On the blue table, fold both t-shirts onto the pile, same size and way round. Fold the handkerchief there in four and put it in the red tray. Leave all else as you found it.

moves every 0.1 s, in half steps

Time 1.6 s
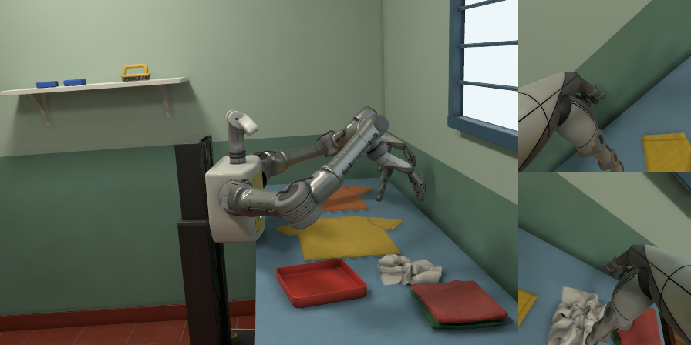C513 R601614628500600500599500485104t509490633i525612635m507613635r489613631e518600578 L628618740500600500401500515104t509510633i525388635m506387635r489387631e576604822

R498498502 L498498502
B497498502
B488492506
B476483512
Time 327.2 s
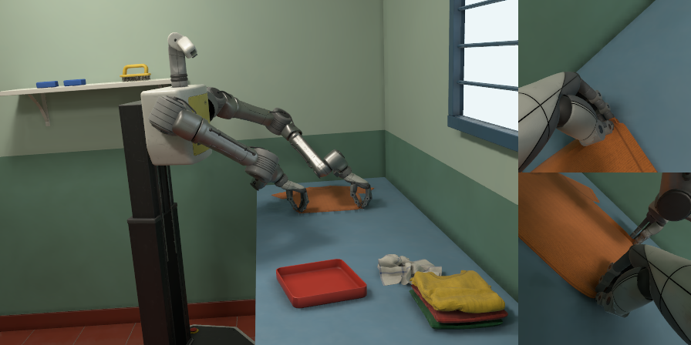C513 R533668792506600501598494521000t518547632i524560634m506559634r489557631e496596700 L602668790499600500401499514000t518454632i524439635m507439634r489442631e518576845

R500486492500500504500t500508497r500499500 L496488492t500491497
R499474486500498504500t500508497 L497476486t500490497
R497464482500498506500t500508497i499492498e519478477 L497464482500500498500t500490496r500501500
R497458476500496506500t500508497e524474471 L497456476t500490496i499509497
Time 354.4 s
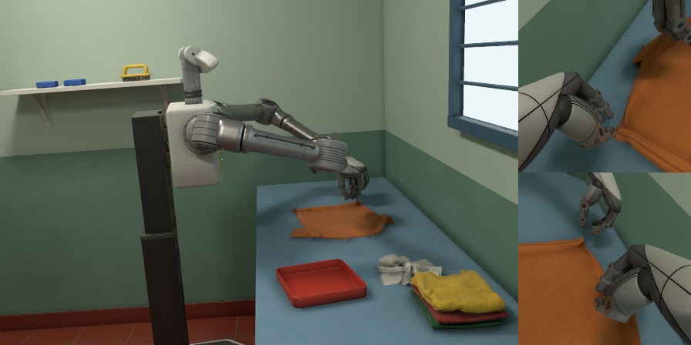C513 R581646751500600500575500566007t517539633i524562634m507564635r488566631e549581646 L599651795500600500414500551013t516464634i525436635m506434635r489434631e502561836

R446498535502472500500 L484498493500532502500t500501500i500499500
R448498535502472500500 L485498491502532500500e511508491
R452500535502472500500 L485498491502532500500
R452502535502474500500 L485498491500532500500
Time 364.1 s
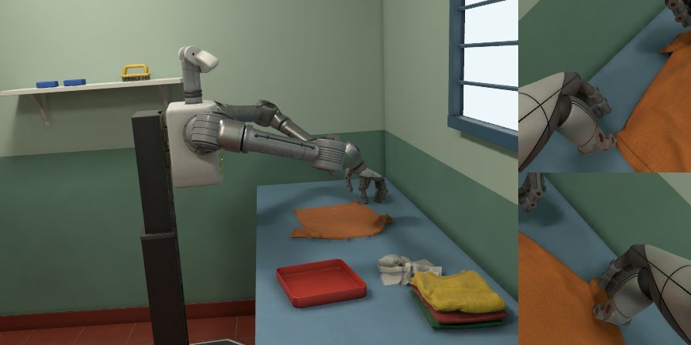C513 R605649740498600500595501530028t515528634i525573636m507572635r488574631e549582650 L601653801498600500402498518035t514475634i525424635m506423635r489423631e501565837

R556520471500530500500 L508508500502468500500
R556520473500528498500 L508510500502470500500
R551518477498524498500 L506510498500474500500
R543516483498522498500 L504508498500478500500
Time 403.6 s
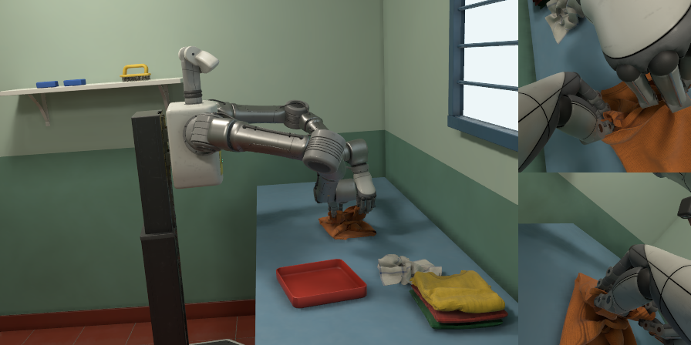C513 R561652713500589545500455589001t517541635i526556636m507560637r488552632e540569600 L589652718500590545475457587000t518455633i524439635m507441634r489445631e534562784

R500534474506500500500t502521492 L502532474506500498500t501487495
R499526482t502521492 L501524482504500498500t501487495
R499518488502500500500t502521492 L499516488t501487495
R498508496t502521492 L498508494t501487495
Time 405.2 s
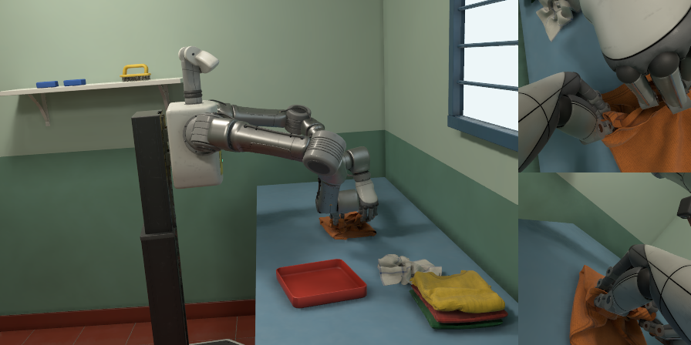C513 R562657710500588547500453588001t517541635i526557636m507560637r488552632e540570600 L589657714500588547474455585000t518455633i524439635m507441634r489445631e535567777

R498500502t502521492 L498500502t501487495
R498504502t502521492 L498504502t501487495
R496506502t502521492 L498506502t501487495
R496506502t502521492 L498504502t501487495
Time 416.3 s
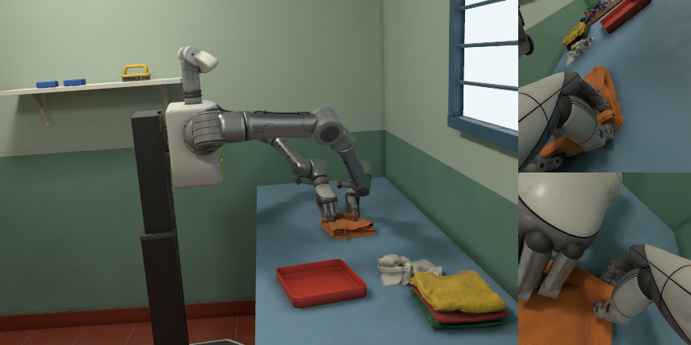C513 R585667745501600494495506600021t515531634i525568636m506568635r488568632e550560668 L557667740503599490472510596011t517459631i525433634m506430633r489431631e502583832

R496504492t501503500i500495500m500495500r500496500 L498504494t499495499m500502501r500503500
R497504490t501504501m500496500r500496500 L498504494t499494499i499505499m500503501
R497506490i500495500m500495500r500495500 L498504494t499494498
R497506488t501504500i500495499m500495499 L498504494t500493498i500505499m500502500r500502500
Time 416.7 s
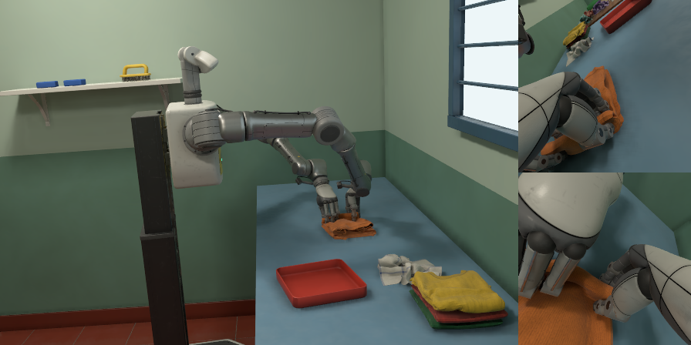C513 R585667744501600495495505600014t516534635i525565636m506564636r488563632e551560667 L558667739503600490472510596008t517459631i524435634m506433634r489434631e502583831

R497508488t501506500i500494499m500495499r500496500 L498504494t500493498i500506499m500502500r500503500
R497508490i500493499m500494499r500494500 L500506494t500493498
R497508490t501504500r500494500 L500506494t500492498m500502500
Rt500499499i499493499m500494499r500494499 L498504494t500491497i499506498m500502500
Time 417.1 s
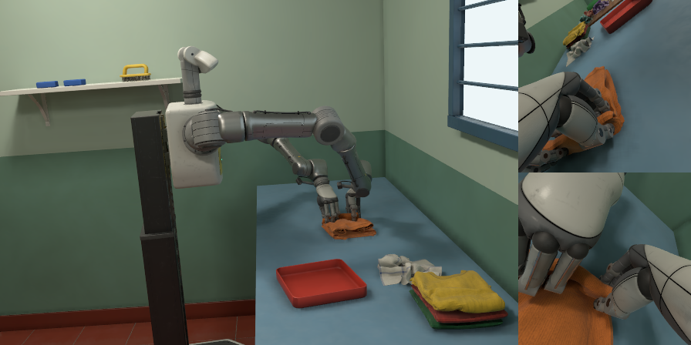C513 R585667743501600495495505600008t516538635i526562637m507561636r488557632e551560666 L558667739503600491472510596008t517459632i524436634m506435633r489436631e503583831

Rt500499500i499498499m500493499r500493499 Lt500491497r500501500
Rm500493499 L498506496t500491497m500502500
Rm500493499 Lt500491497
Rt501505499i499494499m500497498 Lt500491497r500501500
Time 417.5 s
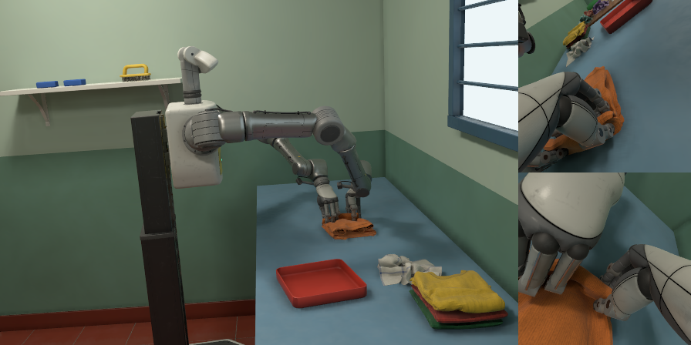C513 R585667743501600495495505600008t516536635i525562636m507558637r488552631e551560665 L558667738503600491472510596007t517459632i524436634m506435634r489436631e503583831

Rt501512496i498490497m499495497 Lt500490497
R498508494t502519494i498486496m499493496 Lt500490497
Rt502519494i498487495 Lt500490497
Rt502519494 Lt500490497
Rt502519494 Lt500490497i499506498r500501500
Rt502519494 Lt500490497m500502500
Rt502519494m499492496 Lt500490497
Rt502519494 Lt500490497i500507498
Rt502519494 Lt500490497
R498504494t502519494 L498502496t500490497r500501500
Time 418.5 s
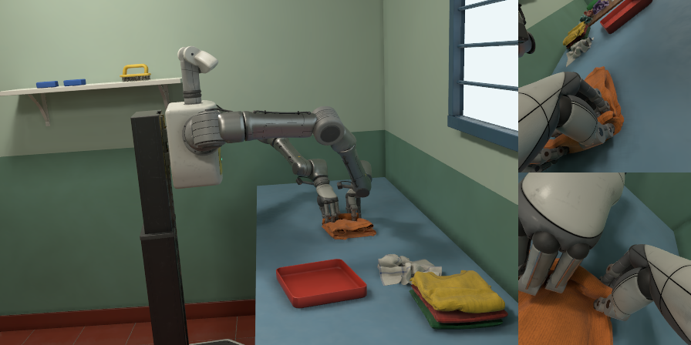C513 R585667743500600495495505600005t516537634i526559636m506558636r488552632e551560665 L558667738503600491472510596007t517459632i525436634m506435634r489437631e503583831

R499498490t502519494 L498496492t500489496
R499488484502500500500t502519494 L499486486504498500500t500489496r500502500
R501474478t502518494 L499472480t500489496m500503499
R502460474504502500500t502519494 L500460474504498502500t500490497
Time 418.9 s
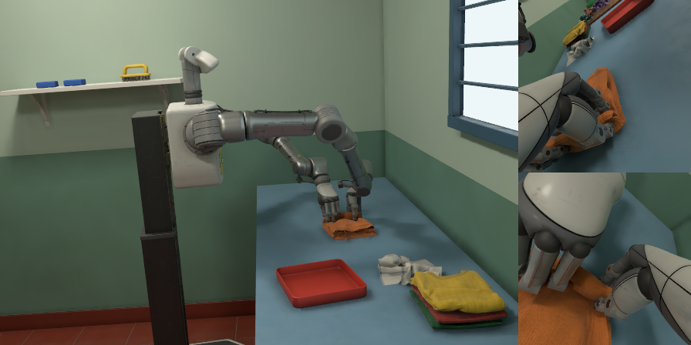C513 R585665740500600495495505600005t516537634i526558636m506558636r488552632e551557662 L558664736502600492472508596007t517458632i525436634m506435634r489438631e504583830

R502452470t502519494 L502454470506498502500t500490497
R502450466504500500500t502519494 L502452466506496500500t500490497i499507498
R502452466504500500500t502519494 L502450466506496500500t500489496i499508498
R504454464t502519494 L502452464t500489496e527476478
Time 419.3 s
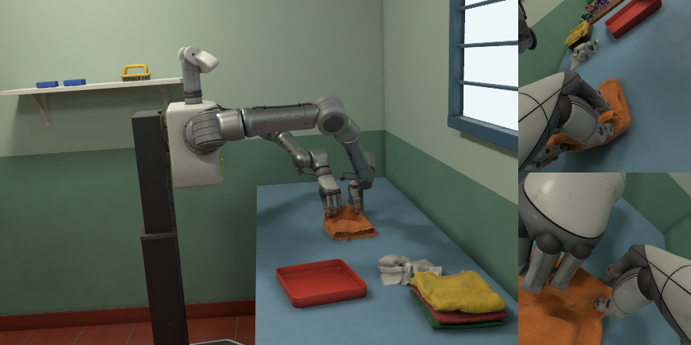C513 R586655734501600498496502600005t516537635i526558636m506558636r488552632e552549654 L559655730501600496469504595006t517458633i525436635m506435634r489438631e507580828

R504454462500502500500t502519494i497488496 L502454460502498500500t500489496r500502500
R504456460500504502500t502519494 L502456460t501489496m500504499
R502456458t502519493 L502458458500498500500t501488496
R502456458500502500500t502520493m500491496 L503458456t501488496
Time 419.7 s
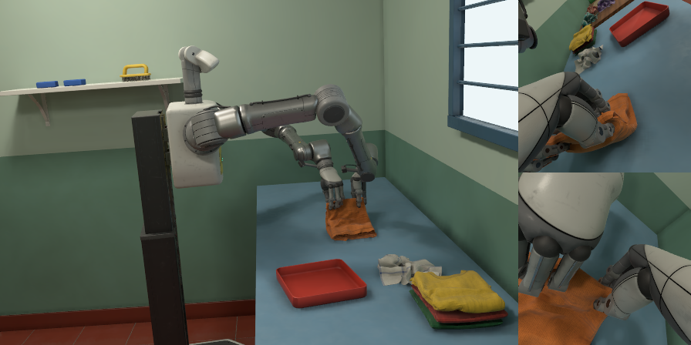C513 R587646726500600498498502600005t516537635i526558636m506558636r488552632e552540646 L560645722501600497468503595006t517459633i525437635m507436634r489439632e512576823

R504456458500502500500t502520493 L503458456500498500500t501488496i498508497
R504458458t502520493 L502456458500496500500t501488496
R506456462500502500500t502520493 L504456464t501488496
R506456468t502520493i497488495 L506456470t501488496
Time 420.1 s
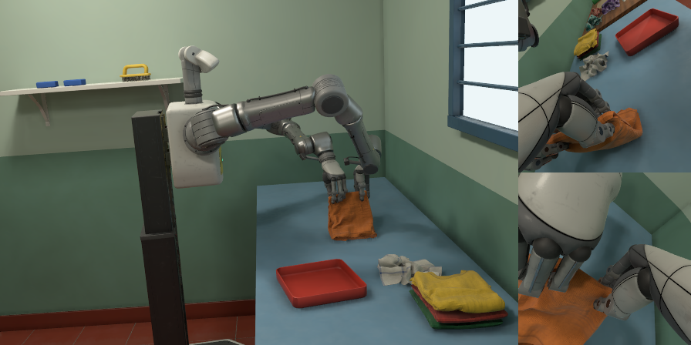C513 R589637717500600499499501600005t516537635i526558636m507558637r488552632e550532639 L562637714501600497466503594006t517459633i524437635m507436634r489439632e517573818

R508452474t502520493 L508452474t501488496
R511450477500502502500t502520493 L511450479t501488496
R515448479t502520493 L515448479t501488496r500502499
R519448481500502500500t502520493e492480494 L517448481t501488496
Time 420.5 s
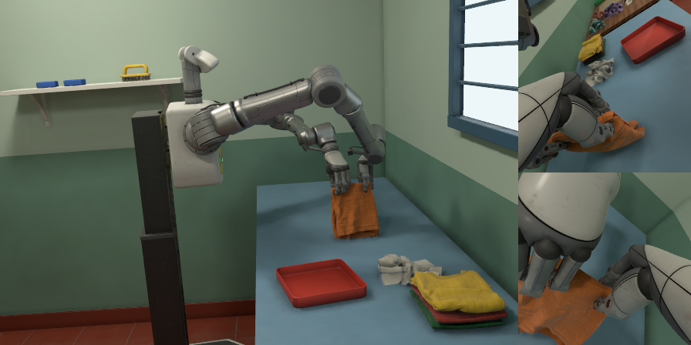C513 R592627712500600499500501600005t516537635i525557636m507558637r488552632e548525636 L565626709501600497466503594006t517459633i524437635m507436634r489439632e521567814

R521448483t502520493e495492488 L519448483500502500500t501488496
R523448485498502500500t502520493e497498486 L523448487t501488496r500502500
R525448487t502520493e498500492 L525448489t501488496
R525450491t502520493e500502496 L525448491t501487496
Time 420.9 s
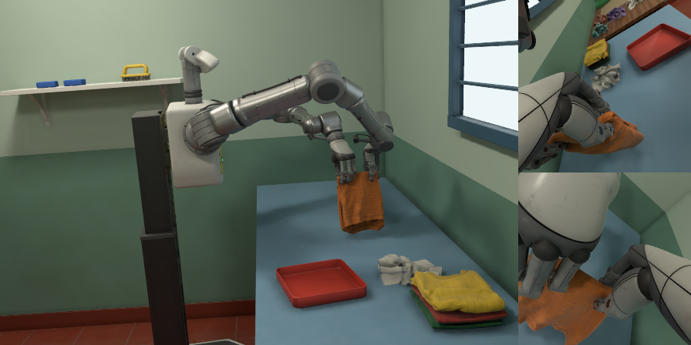C513 R597616709500600498501502600005t516537635i525557636m507558636r488552632e546522632 L570616706501600497467503594006t517459633i524437635m507436634r489439632e524559810

R526452494t502520493e502506500 L524450495t501487496
R528450496500502500500t502520493e504508502 L528452498500502500500t501487496i499509498m500504499
R530452496t502520493e506514506 L530454496t501487495i499509497
R530456496t502520493e505514510 L530456496t501487495i499510497r500502499
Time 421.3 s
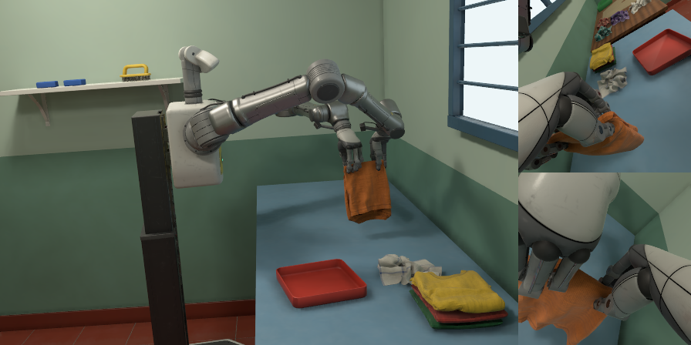C513 R604606708500600498502502600005t516537635i525557636m507558636r488552632e546522631 L576606705500600497468503595006t517458633i525437635m507436635r489439632e526553807

R528462498t502520493 L528462498500500498500t501486495i499510497m499505498r500503499
R524468499t502520493 L526466500t501486495
R518476501t502520493 L518476501t501486495e507486484
R510484501t502520493 L510484501t501486495
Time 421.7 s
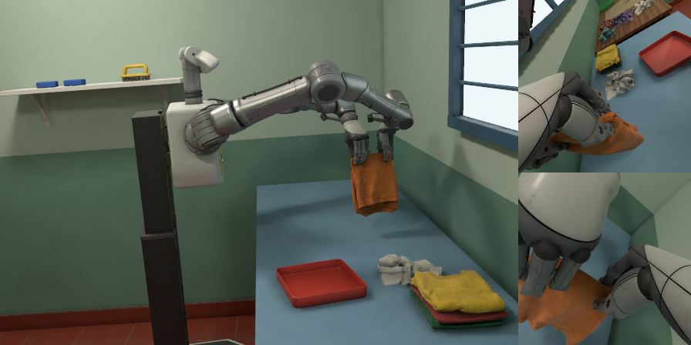C513 R610599708500600498502502600005t516537635i525557636m507558636r488552632e546522634 L582599705501600497468503595006t517459633i525437636m506437635r489440632e527549804

Rt502520493e506516504 Lt501486495
Rt502520493 Lt501486495
Rt502520493 Lt501486495
Rt502520493 Lt501486495
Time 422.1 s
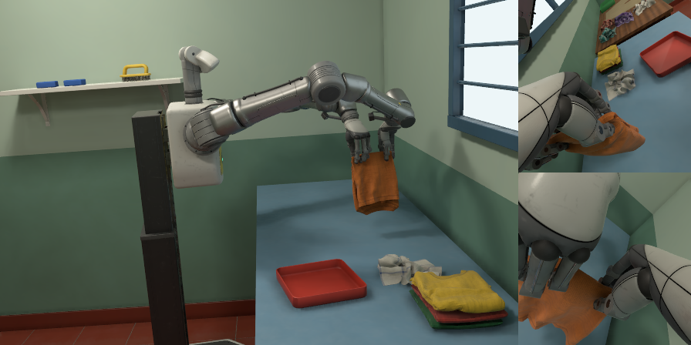C513 R610598708500600498502502600005t516537635i525557636m507558636r488552632e547523633 L583598704501600497468503595006t517459633i525437636m506437635r489440632e527548804

Rt502520493 Lt501486495
Rt502520493 Lt501486495
R498498502t502520493 L498498504t501486495
R498498504t502520493 Lt501486495
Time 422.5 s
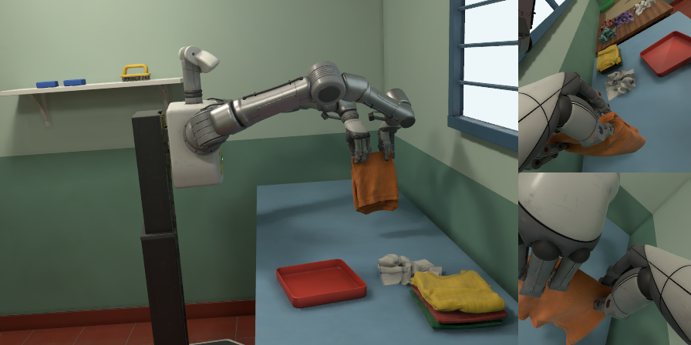C513 R610598708500600498502502600005t516537635i525557636m507558636r488552632e547523633 L583598705501600497468503595006t517459633i525437636m506437635r489440632e527548804

Rt502520493 Lt501486495
Rt502520493 Lt501486495
Rt502520493 Lt501486495
Rt502520493 L496498500t501486495
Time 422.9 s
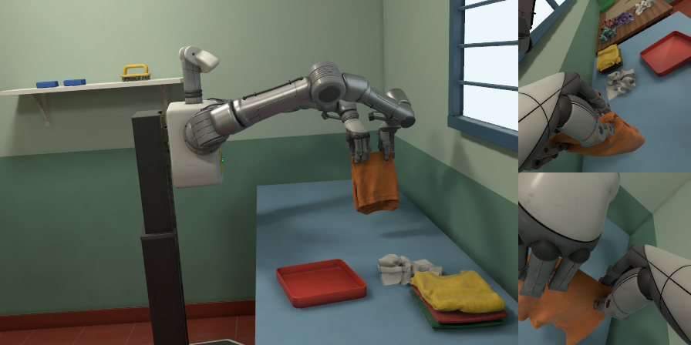C513 R610598708500600498502502600005t516537635i525557636m507558636r488552632e547523634 L583598705501600497468503595006t517459633i525437636m506437635r489440632e527548804

Rt502520493 Lt501486495
Rt502520493 Lt501486495 B500496499
Rt502520493 Lt501486495 B502488498
Rt502520493 Lt501486495 B503478496
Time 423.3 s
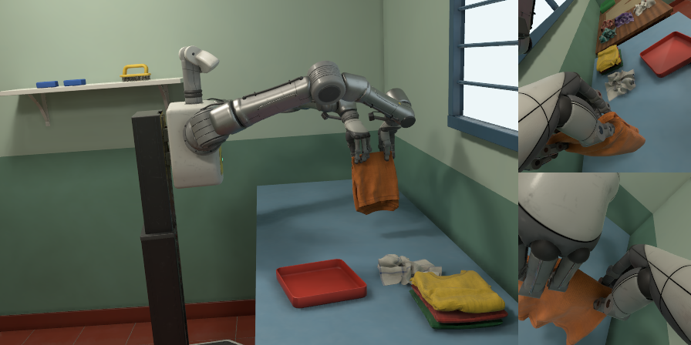C513 R611598707500600498502502600005t516537635i525557636m507558636r488552632e547523631 L583598704501600497468503595006t517459633i525437636m506437635r489440632e528548802

Rt502520493 Lt501486495 B504468494
Rt502520493 Lt501486495 B505459492
Rt502520493 Lt501486495 B506450491
Rt502520493 Lt501486495 B507443490
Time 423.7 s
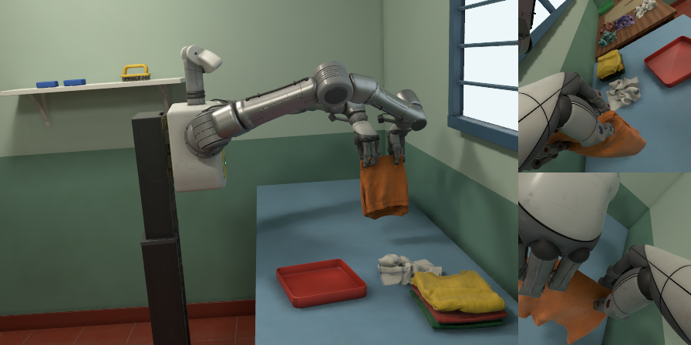C513 R615598686500600498505502600005t516537635i525557636m507558636r488552632e550523612 L588598683501600497471503596006t517459633i525437636m506437635r489440632e535548783

R496498498t502520493 Lt501486495 B507438489
Rt502520493 Lt501486495 B508435488
Rt502520493 Lt501486495 B508432487
Rt502520493 Lt501486495 B508430487
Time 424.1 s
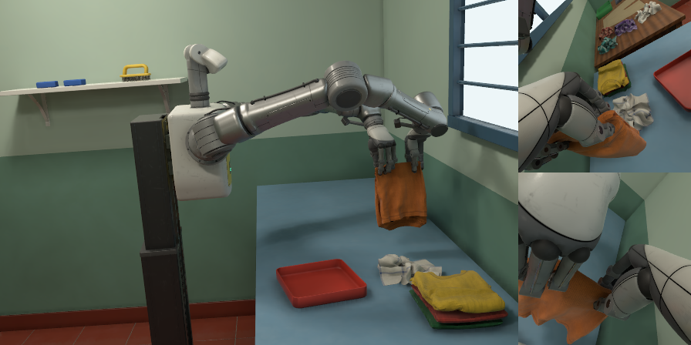C513 R621598653500600498508502600005t516537635i525557636m507558636r488552632e553523582 L594598651501600497474503596006t517459633i525437636m506437635r489440632e544548753

Rt502520493 Lt501486495 B508430487
Rt502520493 Lt501486495 B508433487
Rt502520493 Lt501486495 B508436488
Rt502520493 Lt501486495 B507441489
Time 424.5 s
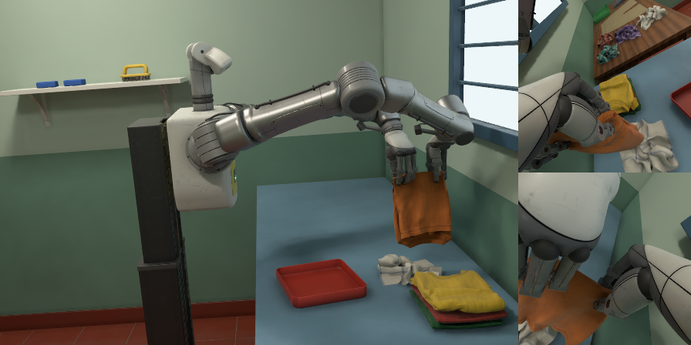C513 R626599616500600498512502599004t516537635i525557636m507557636r488552632e556523549 L599598616501600497477503597006t517459633i525437636m506437635r489440632e553548720

Rt502520493 Lt501486495 B506448490
Rt502520493 Lt501486495 B505456492
Rt502520493 Lt501486495 B505464493
Rt502520493 Lt501486495 B504472495
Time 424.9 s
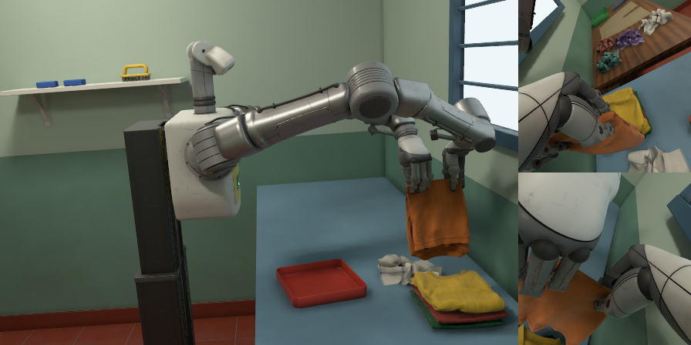C513 R629598593500600499514502599004t516537635i525557636m507557636r488552632e557523527 L601598592501600497480503598005t517459633i525437636m506437635r489440632e558548698

Rt502520493 Lt501486495 B502483497
Rt502520493 Lt501486495 B501493499
Rt502520493 Lt501486495
Rt502520493 Lt501486495
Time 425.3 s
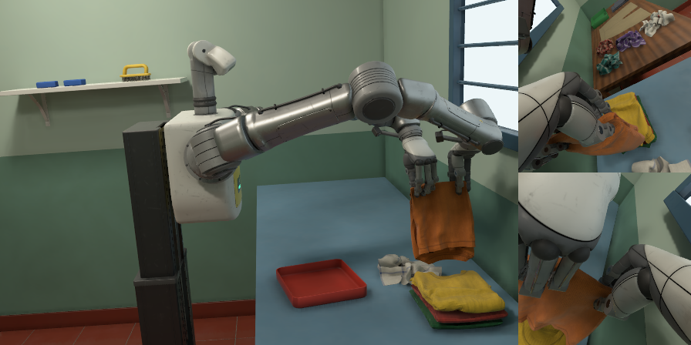C513 R630598587500600498515502599004t516537635i525557636m507557636r488552632e557523522 L602598587501600497480503598005t517459633i525437636m506437635r489440632e559548693

Rt502520493 Lt501486495
Rt502520493 Lt501486495
Rt502520493 Lt501486495
Rt502520493 Lt501486495
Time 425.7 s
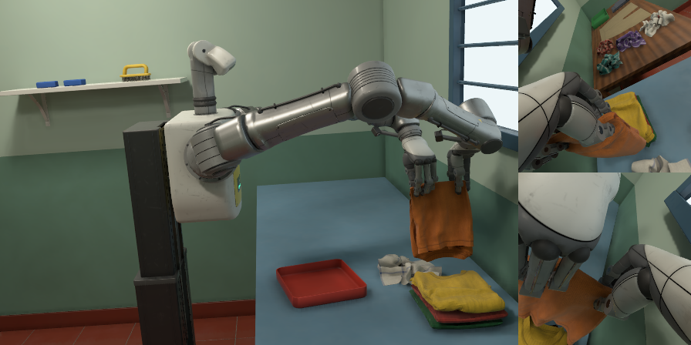C513 R630599587500600498515502599004t516537635i525557636m507557636r488552632e557523522 L602598587501600497480503598005t517459633i525437636m506437635r489440632e559548693

Rt502520493 Lt501486495
Rt502520493 Lt501486495
Rt502520493 Lt501486495
Rt502520493 Lt501486495
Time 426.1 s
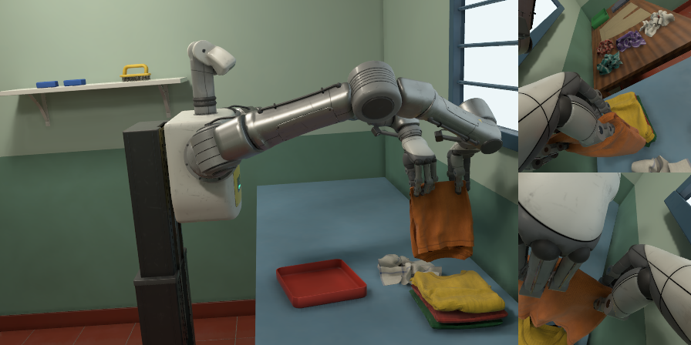C513 R630598588500600498515502599004t516537635i525557636m507557636r488552632e557523522 L602598588501600497480503598005t517459633i525437636m506437635r489440632e559548693

Rt502520493 Lt501486495
Rt502520493 Lt501486495
Rt502520493 Lt501486495
Rt502520493 Lt501486495
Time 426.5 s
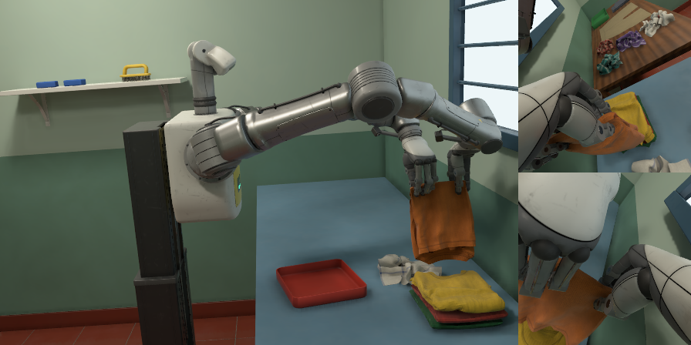C513 R630598588500600498515502599004t516537635i525557636m507557636r488552632e557523522 L602598588501600497480503598005t517459633i525437636m506437635r489440632e559548693

Rt502520493 Lt501486495
Rt502520493 Lt501486495
Rt502520493 Lt501486495
Rt502520493 Lt501486495
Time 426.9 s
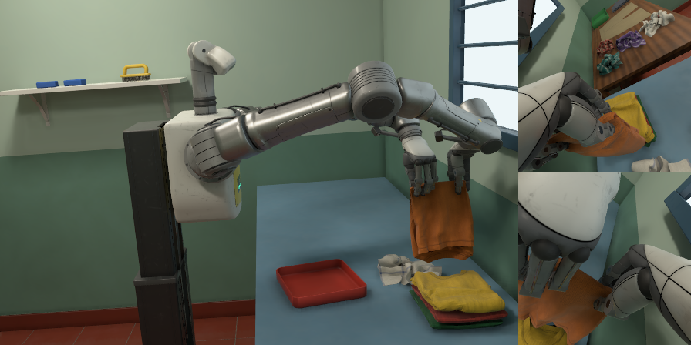C513 R630598588500600498515502599004t516537635i525557636m507557636r488552632e557523522 L602598588501600497480503598005t517459633i525437636m506437635r489440632e559548693

Rt502520493 Lt501486495
Rt502520493 Lt501486495
R496498500502500500500t502520493 L496498500502500500500t501486495
R496500500506500500500t502520493 L496500500504500500500t501486495
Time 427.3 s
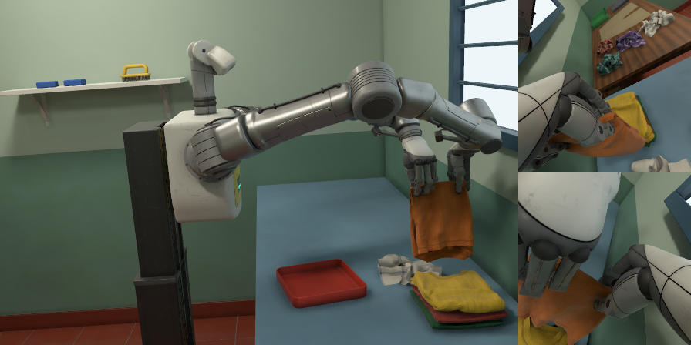C513 R630598588500600499515501599004t516537635i525557636m507557636r488552632e557523521 L602598588501600498480503598005t517459633i525437636m506437635r489440632e559548693

R496500498510500499500t502520493 L496502500510500499500t501486495
R496502498514500499500t502520493 L496502498516500499500t501486495
R496504496520500499500t502520493 L496502496520500499500t501486495
R494508496524500499500t502520493 L496504496524500499500t501486495
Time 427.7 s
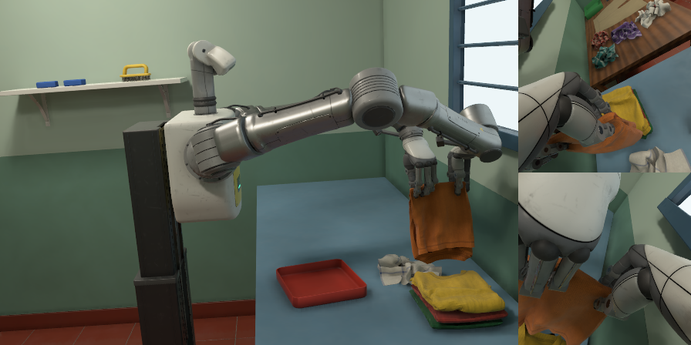C513 R629599588500600509515491599004t516537635i525557636m507557636r488552632e557528516 L602599588501600508480492598005t517459633i525437635m506437635r489440632e561545688

R494508496528502500500t502520493 L494506496526500500500t501485495
R494506498528502500500t502520493 L494506498526500500500t501485495
R494506498528500500500t502519493 L494506498528500500500t501485495i498510497
R496508498528500500500t502519493 L494506498528500500500t501485495m500505499
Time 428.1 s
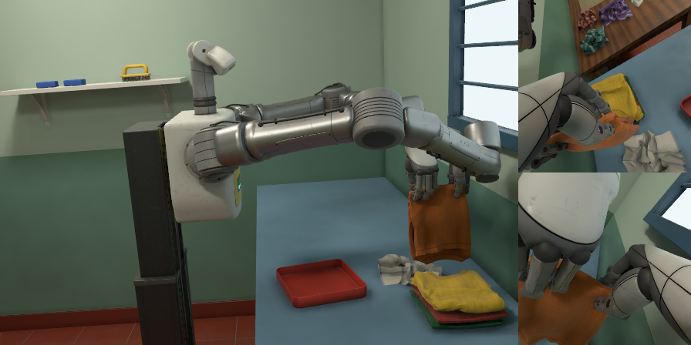C513 R629601588500596528515472595004t516537634i525557636m507558636r488552632e556537507 L601601588500596527481473594006t517459634i525438635m506437635r489440632e562540678

R496510498528500500500t502519493 L496506498528500498500t501485494r500503500
R494508500528500500500t502519493 L496508498526500498500t501484494i499510496
R494508500526500500500t502519494 L494508500526500500500t502483494m500505498
R496508500524500499500t502519494 L494506500524500499500t502483494
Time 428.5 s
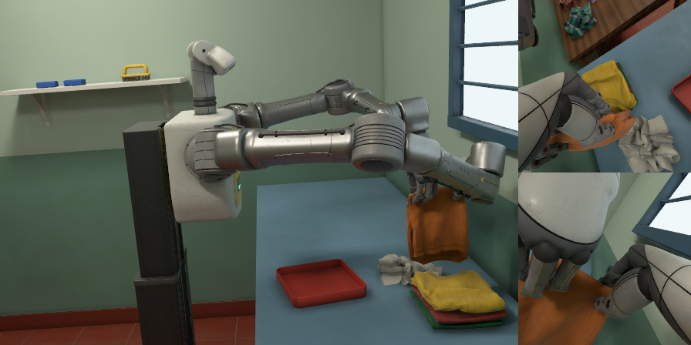C513 R628603588500588547515454587004t516537634i525557636m507558636r488552632e554549501 L601603588500589546480455587005t517460634i525439635m506438635r489442632e563537668

R496506500520502499500t502519494 L496504500520500499500t502483494r500502499
R496502502516502501500t502519493 L496502500514502499500t502483494e498492464
R496500502510500501500t502519493 L496502502508502500500t502483494
Rt502519493 L496500504504500500500t502483494
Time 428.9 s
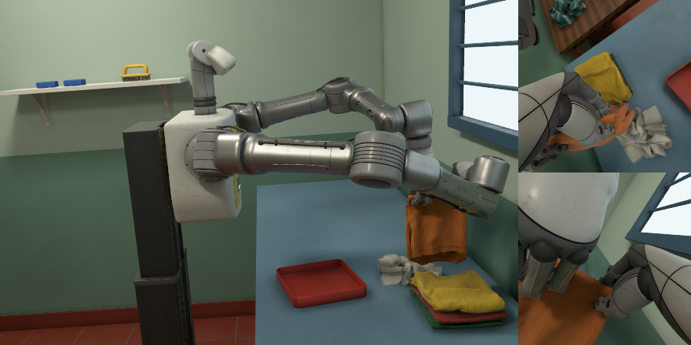C513 R628604588500582557516444581004t516537634i525557636m507558637r488552632e553556499 L601604588501583555481446582005t517460634i525439635m506439635r488442632e563535661

Rt502519494 L498498504t502483494
Rt502519494 Lt502483494
Rt502519494 Lt502483494
Rt502519493 Lt502483494
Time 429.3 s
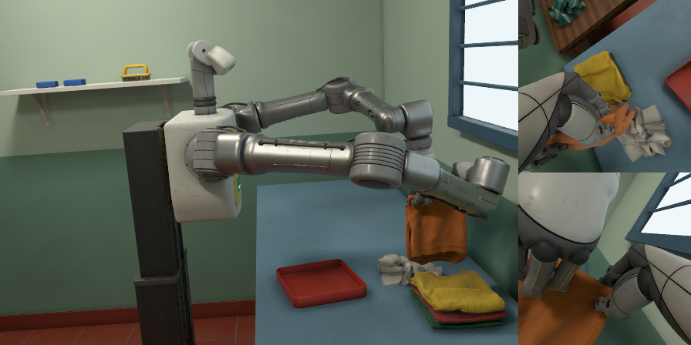C513 R628604588500582557516444581004t516537634i525557636m507558637r488552632e553556499 L601604588500583556481445581005t517460634i525439635m506439635r488442632e563535660

Rt502519493 Lt502483494
Rt502519493 Lt502483494
Rt502519494 Lt502483494
Rt502519494 Lt502483494
